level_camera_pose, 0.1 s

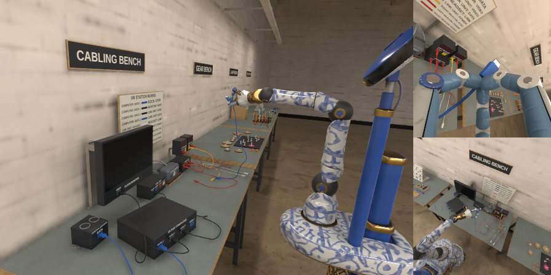R 140 140 1413, -61 23 76, 60 -49 63, 0, tips 0 -9 134, 5 3 131, -8 6 134. Base. Camera 702, 1 24 97, 100 -6 0
R535535603439523576560451563000t500500500i500500500m500500500 B500500500

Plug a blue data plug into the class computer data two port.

R531538591438527574558453566025t500523478i475485470m528482466
